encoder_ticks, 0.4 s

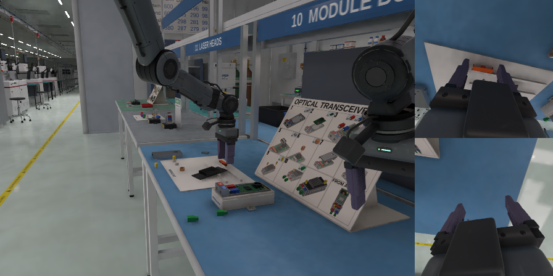R joints -28 35 -6 130 -63 -70 88, 258 -260 146, 26 -3 -97, 3 -100 4, 94. L joints 23 15 13 49 -30 -73 -4, 513 424 25, -1 0 -100, -26 -97 0, 65. Torso joints 610. Base. Camera -209 -427 341, 58 78 -21, 80 -60 0
1728,2444,1976,3525,1332,1257,3054,94,2306,2221,2195,2606,1706,1219,2005,65,610,0,0,2048

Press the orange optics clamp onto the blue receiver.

1728,2444,1976,3525,1332,1257,3054,94,2312,2225,2181,2579,1719,1242,1998,65,610,0,0,2048
